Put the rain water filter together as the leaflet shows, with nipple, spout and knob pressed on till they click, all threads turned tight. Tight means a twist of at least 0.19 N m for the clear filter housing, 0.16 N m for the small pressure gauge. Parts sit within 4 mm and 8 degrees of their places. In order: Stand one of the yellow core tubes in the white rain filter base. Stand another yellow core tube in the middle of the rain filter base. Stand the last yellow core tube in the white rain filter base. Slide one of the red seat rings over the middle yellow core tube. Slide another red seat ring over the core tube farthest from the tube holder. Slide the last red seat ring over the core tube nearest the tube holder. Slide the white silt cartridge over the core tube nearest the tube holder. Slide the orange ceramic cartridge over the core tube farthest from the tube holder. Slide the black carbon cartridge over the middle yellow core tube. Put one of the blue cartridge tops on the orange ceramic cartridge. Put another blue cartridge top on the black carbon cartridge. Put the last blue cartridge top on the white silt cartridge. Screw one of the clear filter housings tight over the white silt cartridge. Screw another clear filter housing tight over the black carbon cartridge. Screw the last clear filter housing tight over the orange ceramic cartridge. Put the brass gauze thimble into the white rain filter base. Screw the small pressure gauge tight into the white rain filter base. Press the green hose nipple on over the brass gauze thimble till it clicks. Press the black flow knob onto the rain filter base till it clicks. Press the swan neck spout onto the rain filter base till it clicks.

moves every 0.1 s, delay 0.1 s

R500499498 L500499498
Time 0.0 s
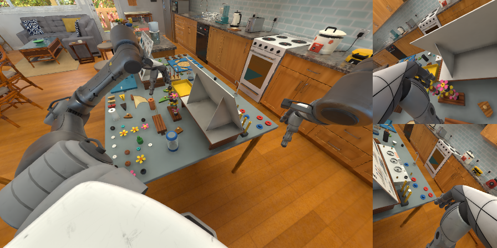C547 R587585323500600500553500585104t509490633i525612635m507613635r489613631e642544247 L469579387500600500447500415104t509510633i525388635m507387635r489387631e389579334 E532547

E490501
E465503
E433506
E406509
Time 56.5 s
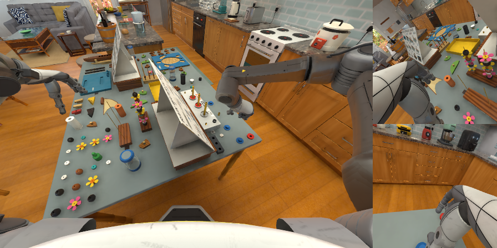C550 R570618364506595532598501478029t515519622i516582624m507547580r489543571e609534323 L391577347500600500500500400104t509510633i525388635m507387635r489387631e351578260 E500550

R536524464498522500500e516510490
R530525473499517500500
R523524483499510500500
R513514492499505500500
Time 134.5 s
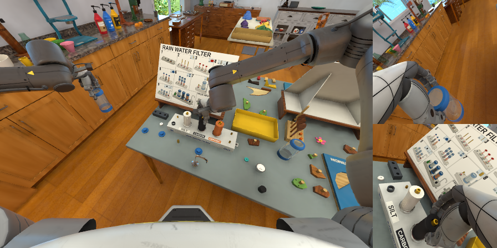C550 R520613357501600500481500598040t514521634i526577635m507578636r489547560e599516324 L390591377500600500534500406050t513484634i526416636m507418635r489453560e355524275 E500550

R501461472500488500500i500503501r500499506 Lt498483497
R502474465500486500500t500501500r500499506e516480481 Lt498483497
R502497461499485501500i500501500e513494489 Lt498483497
R502518463499484501500r500498504 Lt498483497
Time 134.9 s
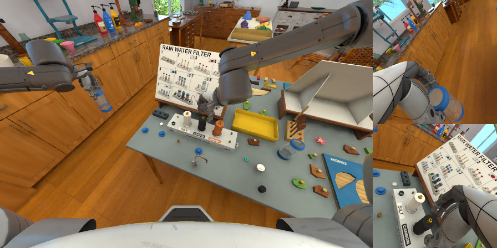C550 R521598346501600501465499594048t513518634i526582636m507582636r489545567e605505316 L390591377501600500534500406050t513484634i526416636m507418635r489453560e355524276 E500550

R502533469499484500500r500499502 Lt498483497
R502541474499485500500 Lt498483497
R501544477499487501500 Lt498483498
R500541482500489501500 Lt498483498
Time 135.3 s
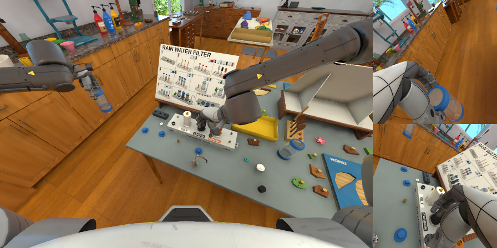C550 R521611333501600500445500583047t513519634i526582635m507582636r489543571e609513317 L390591378500600500534500406050t513484634i526416636m507418635r489453560e355524276 E500550

R498534489500493500500e494528512 Lt498483497
R497524494500496500500 Lt498483497
R498512497 Lt498483497
Lt498483497
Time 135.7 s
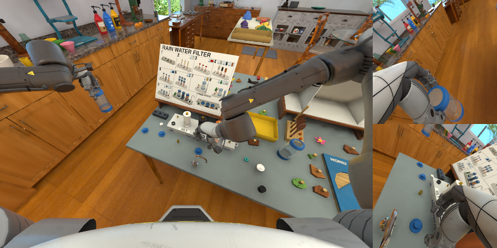C550 R520626328500600500435500576047t513519634i526582635m507582636r489543571e607526322 L390591378500600500534500406051t513484634i526416636m507418635r489453560e355524276 E500550

Lt498483497
Lt498483497
Lt498483497
Lt498483497
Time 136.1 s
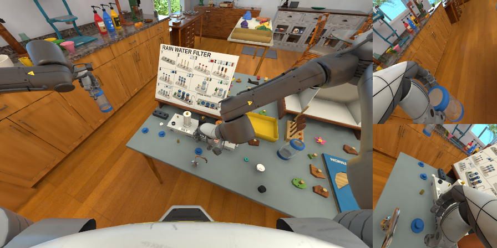C550 R520627328500600500435500576047t513519634i526582635m507582636r489543571e607527322 L390591378500600500534500406051t513484634i526416636m507418635r489453560e355524276 E500550

R501499500 Lt498483497
R502499500 Lt498483497
Lt498483497
Lt498483497
Lt498483497
